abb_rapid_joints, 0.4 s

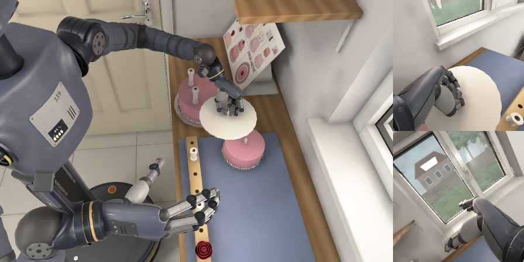R joints 44 39 -10 137 -132 67 -82, 493 -117 539, 36 91 -20, 92 -32 21, 96, tips 15 -12 123, 21 106 124, 4 106 125, -13 107 122, -28 104 102. L joints -1 57 1 117 62 -58 34, 495 314 187, 9 -43 -90, -100 -7 -6, 0, tips 17 -34 106, 19 -55 108, 6 -44 64, -10 -42 58, -22 -41 52. Torso joints 821. Base. Camera 571 -314 980, -17 55 -82, 95 31 2
T_ROB_R: MoveAbsJ [43.7,39.1,-10.3,137.0,-132.4,67.2,-81.5], vmax, fine, tool0;
T_ROB_R: g_MoveTo 96.0;
T_ROB_R: Set_thumb [15.0,-12.1,123.1];
T_ROB_R: Set_index [21.1,105.7,124.2];
T_ROB_R: Set_middle [4.0,106.3,125.3];
T_ROB_R: Set_ring [-12.5,106.7,121.6];
T_ROB_R: Set_little [-28.1,104.4,102.2];
T_ROB_L: MoveAbsJ [-0.8,56.9,1.5,116.9,61.5,-57.7,33.9], vmax, fine, tool0;
T_ROB_L: g_MoveTo 0.4;
T_ROB_L: Set_thumb [17.4,-34.4,106.2];
T_ROB_L: Set_index [18.7,-55.2,107.9];
T_ROB_L: Set_middle [6.5,-44.4,64.3];
T_ROB_L: Set_ring [-10.4,-41.9,57.7];
T_ROB_L: Set_little [-21.8,-41.5,52.0];
Set_torso [821.0];
Set_base [0.0,0.0,0.0];

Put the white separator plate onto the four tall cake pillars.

T_ROB_R: MoveAbsJ [43.9,39.1,-10.3,137.0,-132.4,67.4,-81.5], vmax, fine, tool0;
T_ROB_R: Set_thumb [14.9,-12.0,123.1];
T_ROB_L: MoveAbsJ [-25.5,56.6,31.7,118.0,76.9,-59.6,18.6], vmax, fine, tool0;
T_ROB_L: g_MoveTo 0.0;
T_ROB_L: Set_thumb [18.4,-37.3,104.8];
T_ROB_L: Set_index [19.5,-51.6,105.8];
T_ROB_L: Set_middle [6.5,-44.5,64.4];
T_ROB_L: Set_ring [-10.5,-42.1,57.6];
T_ROB_L: Set_little [-21.2,-40.6,52.6];
